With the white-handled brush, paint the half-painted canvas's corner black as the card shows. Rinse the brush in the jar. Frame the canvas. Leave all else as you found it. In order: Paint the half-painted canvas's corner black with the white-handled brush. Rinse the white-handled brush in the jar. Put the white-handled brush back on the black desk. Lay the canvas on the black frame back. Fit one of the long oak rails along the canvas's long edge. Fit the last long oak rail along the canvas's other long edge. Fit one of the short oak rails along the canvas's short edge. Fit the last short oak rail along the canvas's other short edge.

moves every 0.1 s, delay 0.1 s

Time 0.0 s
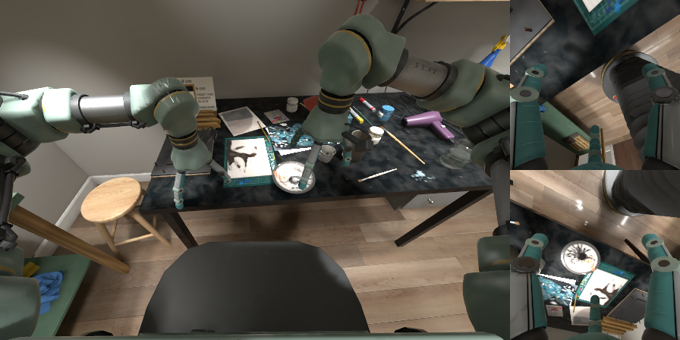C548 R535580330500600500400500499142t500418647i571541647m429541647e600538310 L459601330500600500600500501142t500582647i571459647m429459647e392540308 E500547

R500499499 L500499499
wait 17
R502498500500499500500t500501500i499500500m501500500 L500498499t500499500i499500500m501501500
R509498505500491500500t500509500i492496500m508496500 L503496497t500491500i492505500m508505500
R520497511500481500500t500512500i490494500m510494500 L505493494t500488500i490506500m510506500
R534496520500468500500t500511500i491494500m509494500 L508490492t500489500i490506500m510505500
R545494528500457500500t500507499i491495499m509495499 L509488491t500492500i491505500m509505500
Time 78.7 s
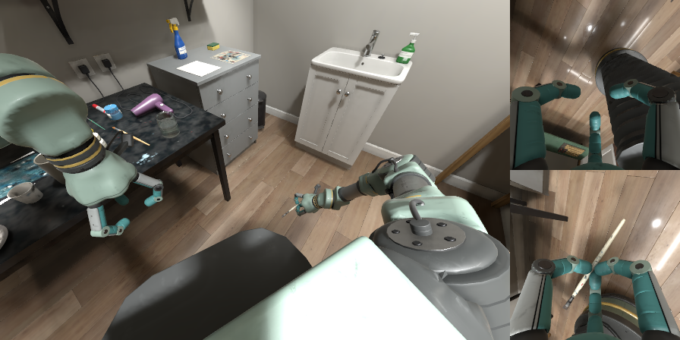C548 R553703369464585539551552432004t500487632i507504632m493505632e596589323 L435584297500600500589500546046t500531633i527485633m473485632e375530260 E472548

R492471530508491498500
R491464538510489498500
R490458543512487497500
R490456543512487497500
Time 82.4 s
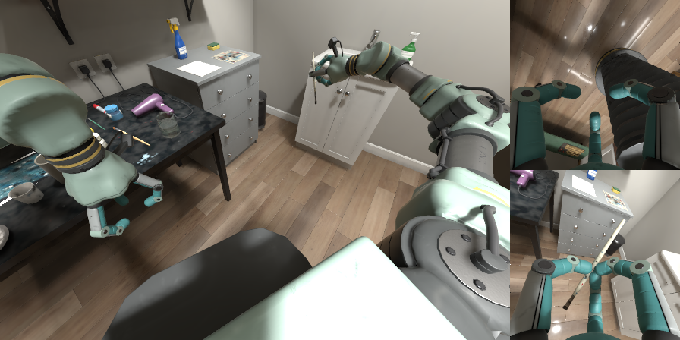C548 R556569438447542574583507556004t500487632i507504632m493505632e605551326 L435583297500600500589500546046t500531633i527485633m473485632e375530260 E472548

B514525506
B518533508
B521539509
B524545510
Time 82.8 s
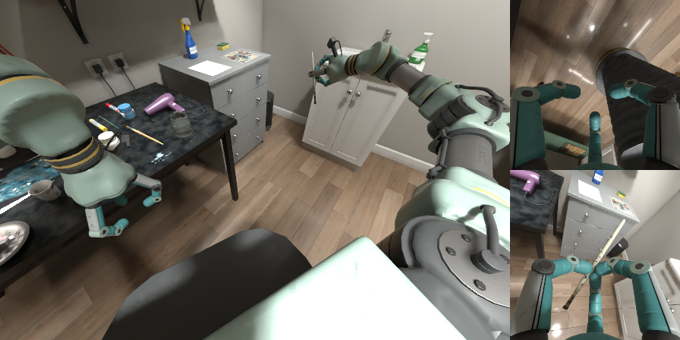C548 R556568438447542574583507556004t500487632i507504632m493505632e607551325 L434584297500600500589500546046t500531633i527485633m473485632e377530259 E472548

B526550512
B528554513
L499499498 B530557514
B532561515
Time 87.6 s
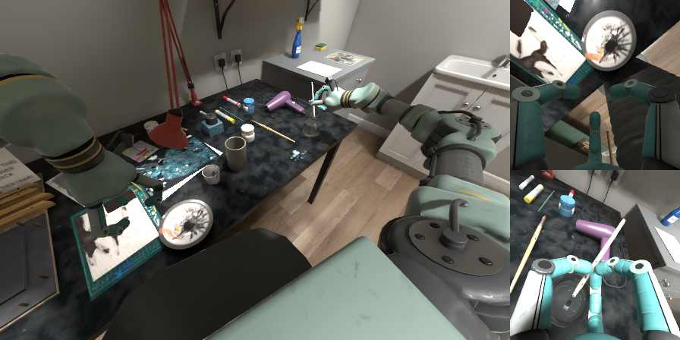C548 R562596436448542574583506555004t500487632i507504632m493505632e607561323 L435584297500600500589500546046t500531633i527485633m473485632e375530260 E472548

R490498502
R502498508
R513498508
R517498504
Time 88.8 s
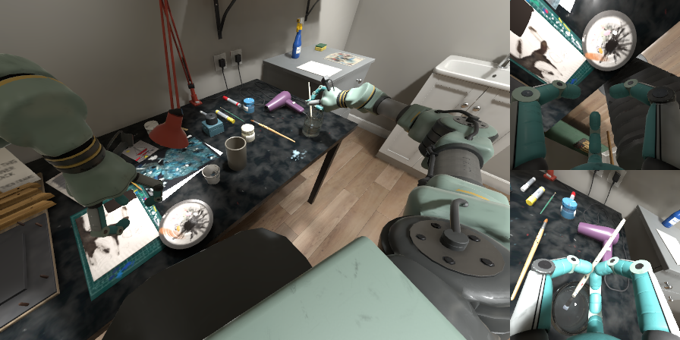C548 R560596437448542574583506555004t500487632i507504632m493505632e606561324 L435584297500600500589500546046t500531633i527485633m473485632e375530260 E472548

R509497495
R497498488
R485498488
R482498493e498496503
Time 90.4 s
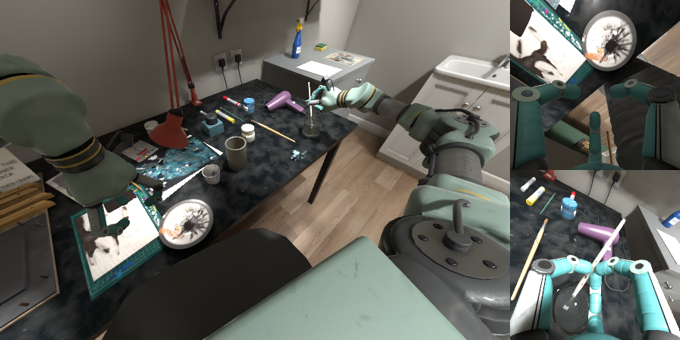C548 R559596437448542574583506555004t500487632i507504632m493505632e606561324 L435584297500600500589500546046t500531633i527485633m473485632e375530260 E472548

R503473496
R501463495
R500456496
R499455497
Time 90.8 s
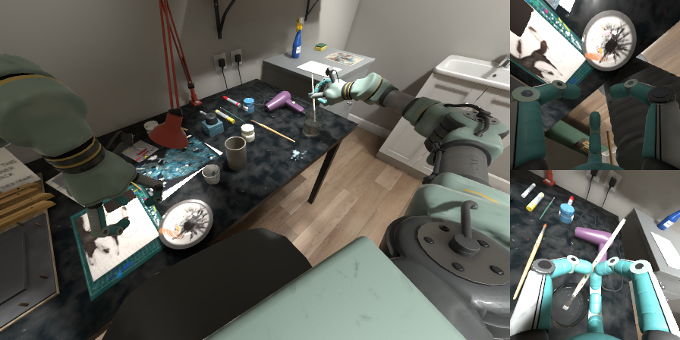C548 R560586437448542575583506555004t500487632i507504632m493505632e607558324 L435584297500600500589500546046t500531633i527485633m473485632e375530260 E472548

R500462498
R500470498
R500482499
R499490499
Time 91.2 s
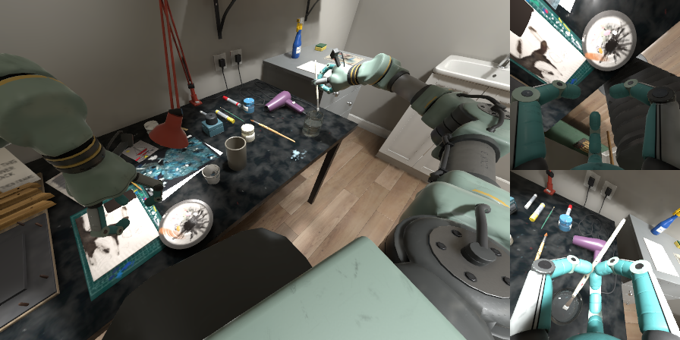C548 R561574437448542574583506555004t500487632i507504632m493505632e607554323 L435584297500600500589500546046t500531633i527485633m473485632e375530260 E472548

hold
hold
hold
R495498492498503499500
R490499485495506498500
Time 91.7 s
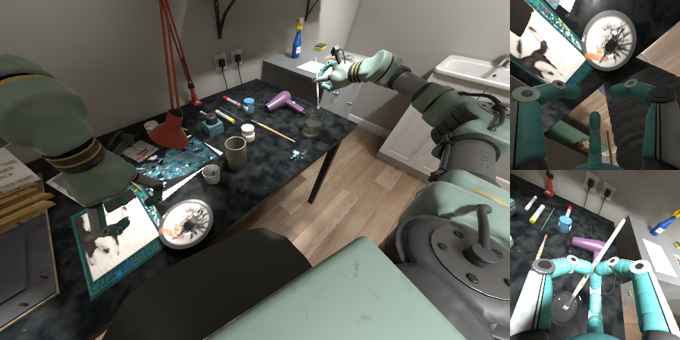C548 R561573437448542574583506555004t500487632i507504632m493505632e607553324 L435584297500600500589500546046t500531633i527485633m473485632e375530260 E472548

R484498476491509496500
R479498471488512494500
R477498468486514493500
R476499467486516493500
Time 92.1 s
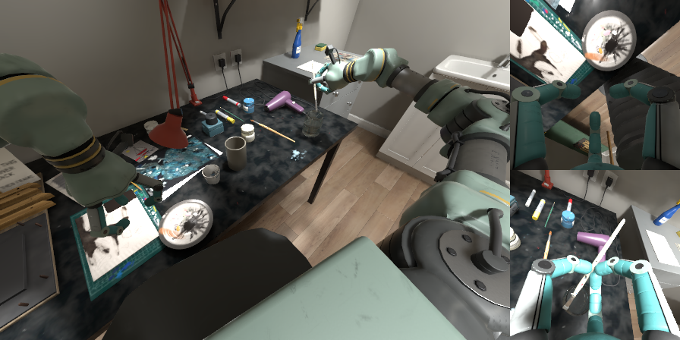C548 R556574430457551574588507547004t500487632i507504632m493505632e609551321 L435584297500600500589500546046t500531633i527485633m473485632e375530260 E472548

R476500467486516494500e489487510
R476501467486516494500
R477504466485516495500
R476509466485516495500
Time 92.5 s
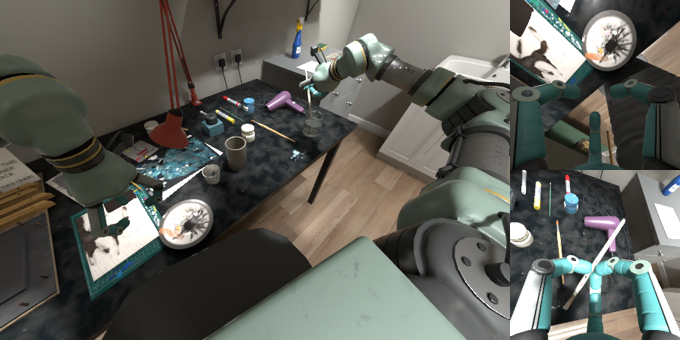C548 R548575419475566571596506528004t500487632i507504632m493505632e607547323 L435584297500600500589500546046t500531633i527485633m473485632e375530260 E472548

R476516466484516496500
R476521466484515497500
R476523466484515498500
R477525466484515499500
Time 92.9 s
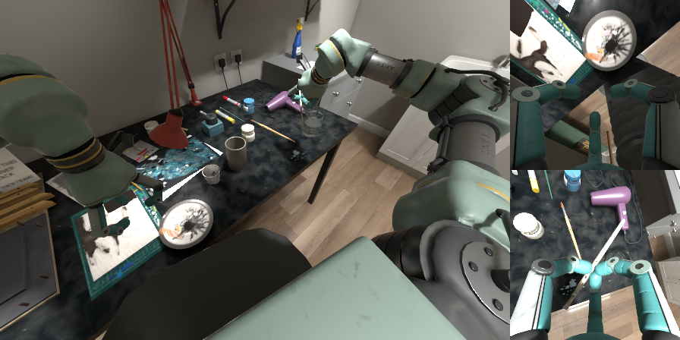C548 R540581407492580560600505507004t500487632i507504632m493505632e601543329 L435584297500600500589500546046t500531633i527485633m473485632e376530260 E472548

R476525466484516500500
R476526467484516500500
R476525467484515501500
R476525467484515502500
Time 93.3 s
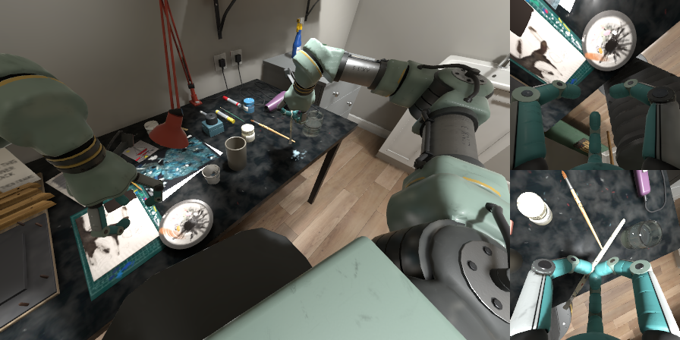C548 R532590395502590544599504487004t500487632i507504632m493505632e593542335 L435584297500600500589500546046t500531633i527485633m473485632e376530260 E472548

R477524466484515503500
R477523466484515504500
R477523467484515505500
R477524467485515505500
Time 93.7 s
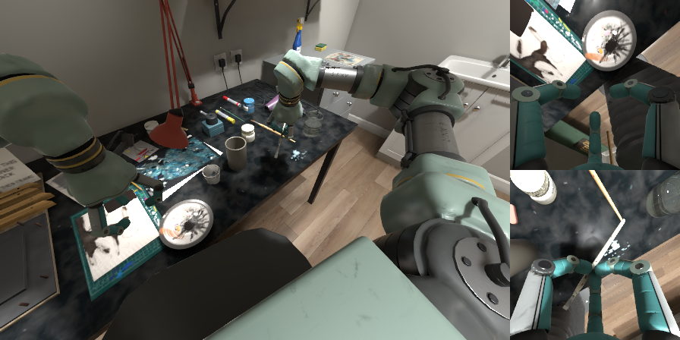C548 R524600383506597525595503468004t500487632i507504632m493505632e585544339 L435584297500600500589500546046t500531633i527485633m473485632e376530260 E472548

R478528468486515505500
R480533470487514505500
R485540478490511504500
R491546486493507503500
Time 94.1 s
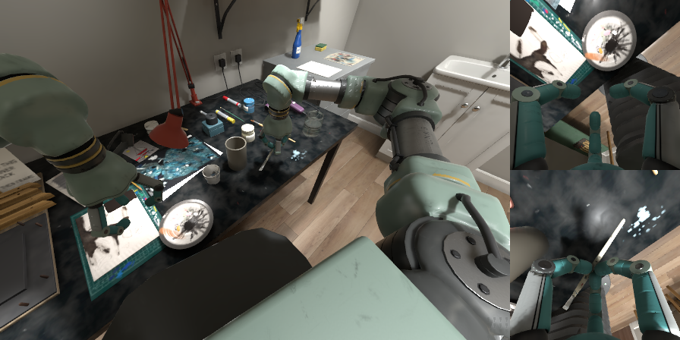C548 R516610371502600506587501451004t500487632i507504632m493505632e580551342 L435584297500600500589500546046t500531633i527485633m473485632e376530260 E472548

R496546493
R499540497
R500528498
R500516499
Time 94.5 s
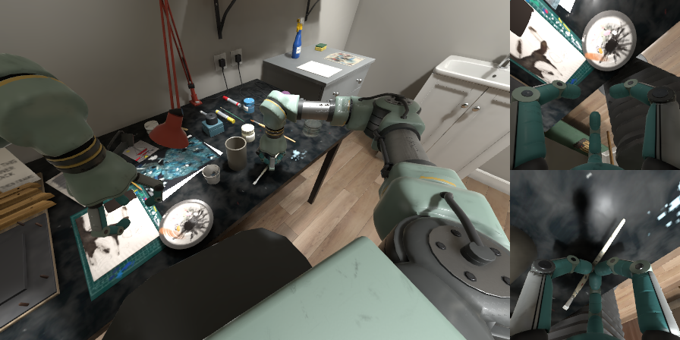C548 R513627367500600500584500446004t500487632i507504632m493505632e579560342 L435584297500600500589500546046t500531633i527485633m473485632e376530260 E472548

R500506499
hold
hold
hold
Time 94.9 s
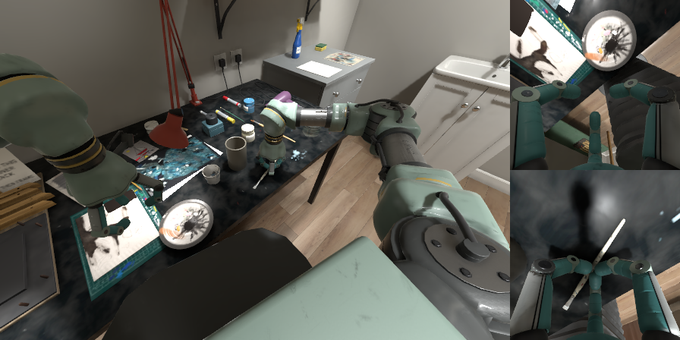C548 R513631367500600500584500446004t500487632i507504632m493505632e579562342 L435584297500600500589500546046t500531633i527485633m473485632e376530260 E472548

hold
R500499499
Rt500499500i501500499m499500499
Rt500490501i511506501m489506501
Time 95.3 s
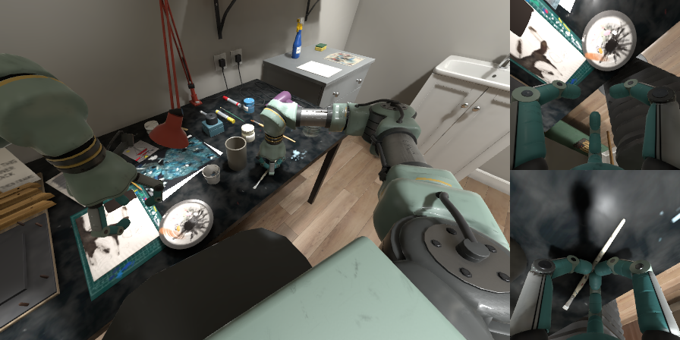C548 R514631367500600500584500446004t500487632i507504632m493505632e579562342 L435584297500600500589500546046t500531633i527485633m473485632e376530260 E472548

Rt500484501i519510501m481510501
R499498499t500485501i518510501m482510501
R499497499m489506500
R499495499t500496500i505503500
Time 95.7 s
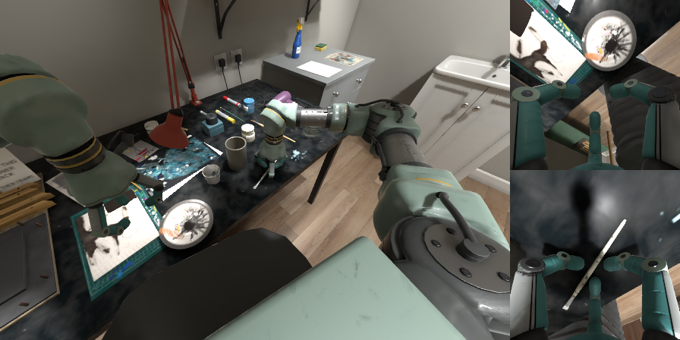C548 R514631367500600500584500446036t500472633i522512633m478513633e579562342 L435584297500600500589500546046t500531633i527485633m473485632e376530260 E472548

R500492499
R500487498
R500481498t500501500
R499467497500498500500
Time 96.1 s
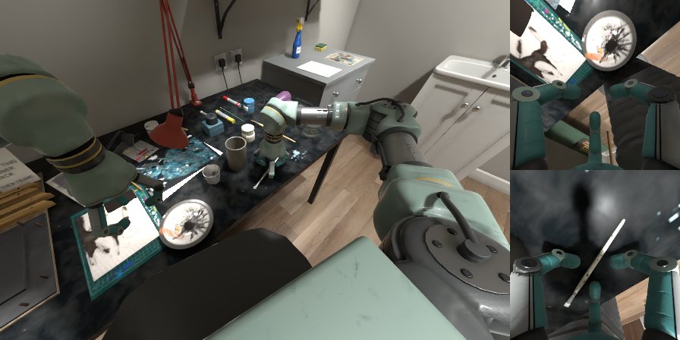C548 R513629367500600500584500446046t500468633i527515633m473515633e579561342 L435584297500600500589500546046t500531633i527485633m473485632e376530260 E472548

R498453496500495501500
R495440490501486502500
R492436484502477504500
R490441478502469505500
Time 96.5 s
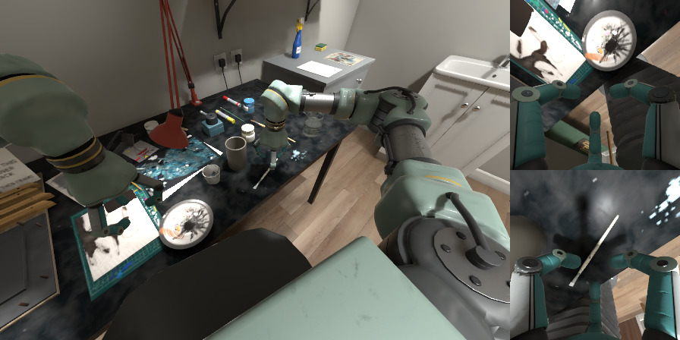C548 R513615366499600500587501451046t500469633i527515633m473515633e580554342 L435584297500600500589500546046t500531633i527485633m473485632e376530260 E472548

R489451476502464506500
R488469475501462507500
R487484475500461508500
R487493475499461508500
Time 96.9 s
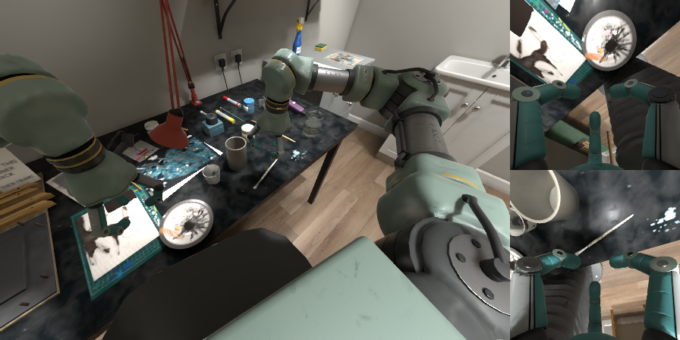C548 R509597359491600501599509491046t500469633i527515633m473515633e582545341 L435584297500600500589500546046t500531633i527485633m473485632e376530260 E472548

R487495475498461507500
R489495478498467506500
R492496483498475505500
R495497490499485503500
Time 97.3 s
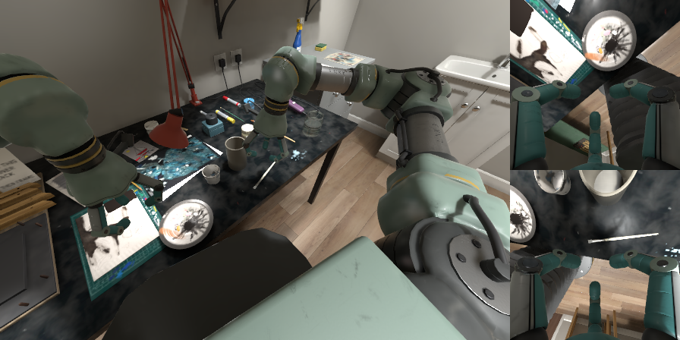C548 R504595350483598493591518536046t500469633i527515633m473515633e582545341 L435584297500600500589500546046t500531633i527485633m473485632e376530260 E472548

hold
hold
hold
E502500
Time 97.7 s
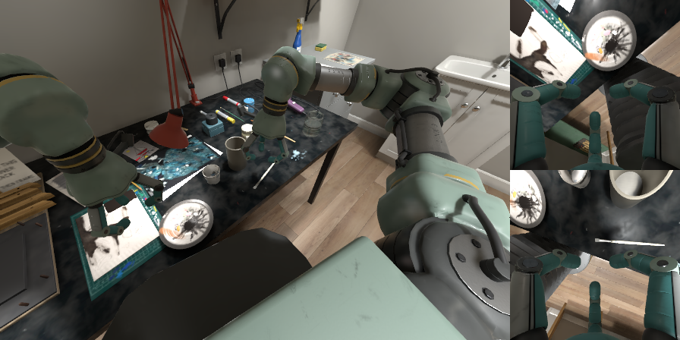C548 R503595348482598490585521548046t500469633i527515633m473515633e582545341 L435584297500600500589500546046t500531633i527485633m473485632e376530260 E472548

E519500
E547499
E577498
E594497
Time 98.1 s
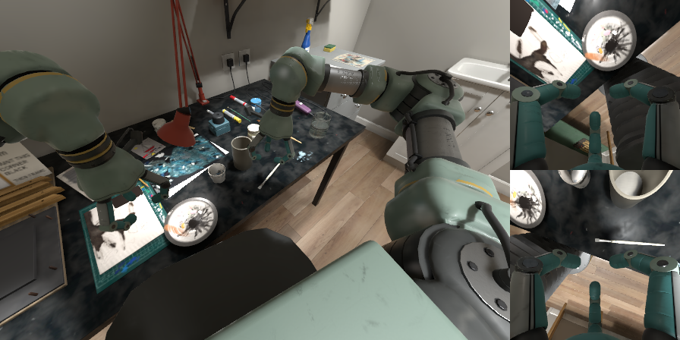C548 R511595347481598491588521542046t500469633i527515633m473515633e589545335 L440584301500600500592500540046t500531633i527485633m473485632e378530268 E476548

E589497
E563498
hold
hold
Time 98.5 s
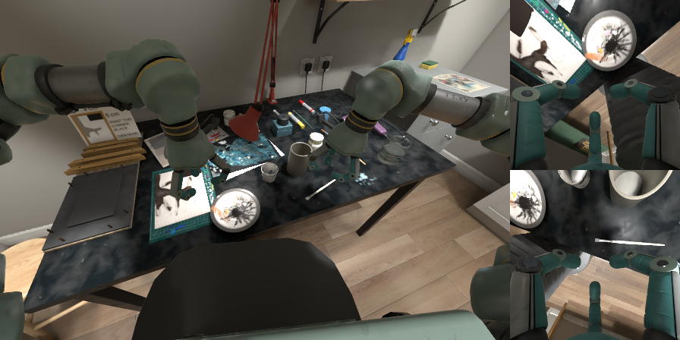C548 R552595335479598499598521508046t500469633i527515633m473515633e621546295 L469584316500600500600500504046t500531633i527485633m473485632e399530308 E497547

hold
hold
hold
hold
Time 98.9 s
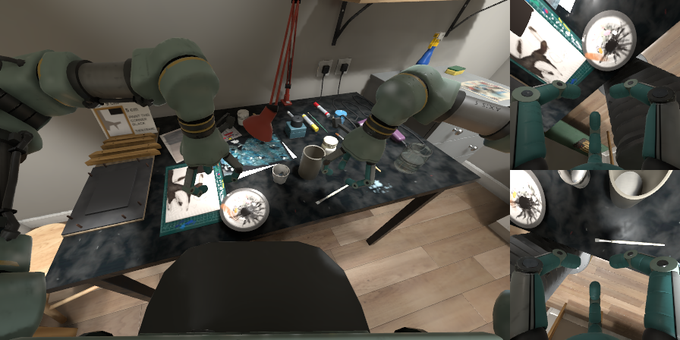C548 R557595332479598500598521503046t500469633i527515633m473515633e624546289 L473584318500600500600500500046t500531633i527485633m473485632e403530312 E500547

hold
B498505503
B495515510
B492528518
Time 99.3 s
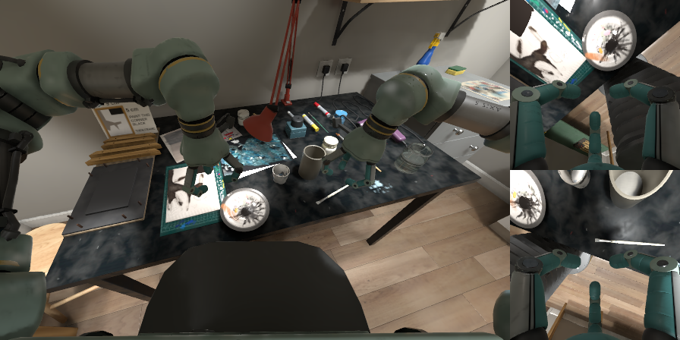C548 R556595332479598499598521503046t500469633i527515633m473515633e623546289 L473584318500600500600500500046t500531633i527485633m473485632e403530312 E500547

B488541526
B484551532
B482557536
B481560538
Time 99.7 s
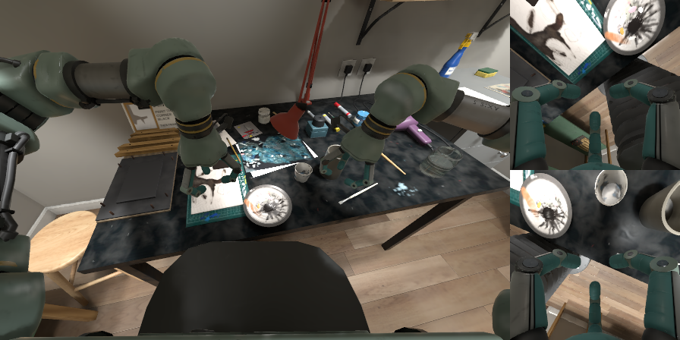C548 R555595332479598499598521503046t500469633i527515633m473515633e622545289 L472584317500600500600500500046t500531633i527485633m473485632e401530311 E500547

B481561538
B481558537
B483552534
B486544529
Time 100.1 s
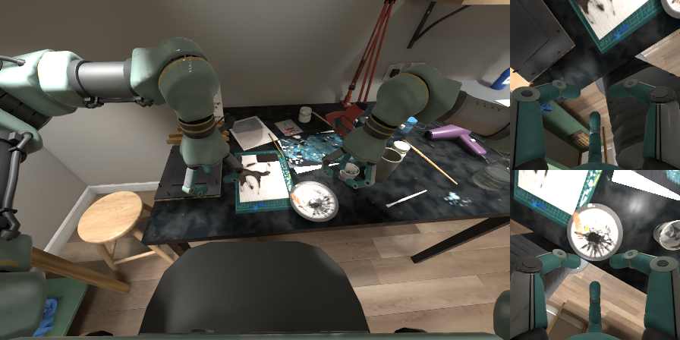C548 R557595332480598500598520503046t500469633i527515633m473515633e625546289 L473584318500600500600500500046t500531633i527485633m473485632e404530312 E500547

B490534522
B493522514
B497510506
hold
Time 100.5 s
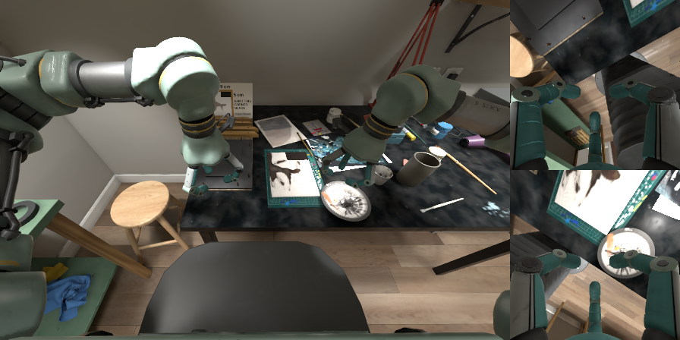C548 R558595332480598500598520503046t500469633i527515633m473515633e626546289 L474584318501600500600499500046t500531633i527485633m473485632e406530313 E500547

hold
hold
hold
hold
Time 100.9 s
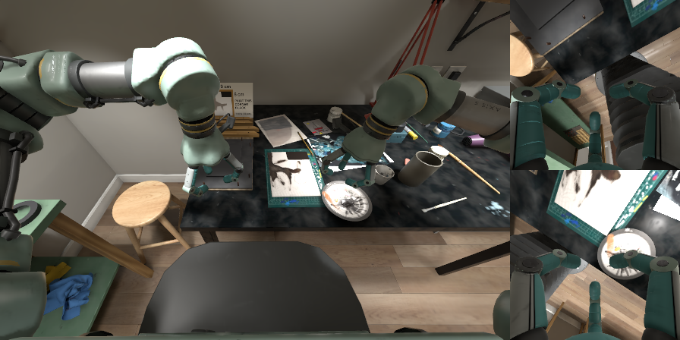C548 R556596332479598499598521503046t500469633i527515633m473515633e623546289 L473584318500600500600500500046t500531633i527485633m473485632e403530312 E500547

hold
hold
hold
R499503506 L506504507500500499500
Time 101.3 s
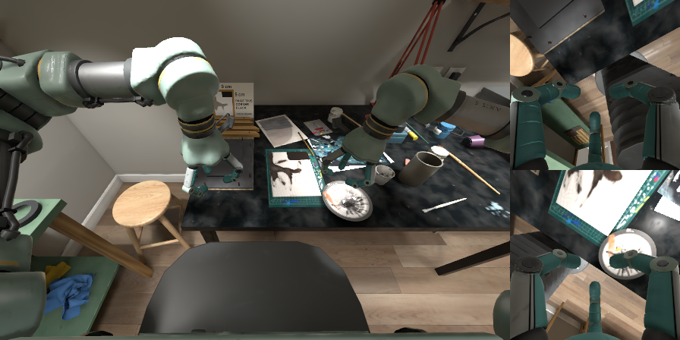C548 R557595332479598500598521503046t500469633i527515633m473515633e624546289 L473584318500600500600500500046t500531633i527485633m473485632e404530313 E500547

R498507513 L514510516500500498500
R497511521 L524519529500500496500
R498514526 L532524538500499495500
R498517532 L536527543500499494500
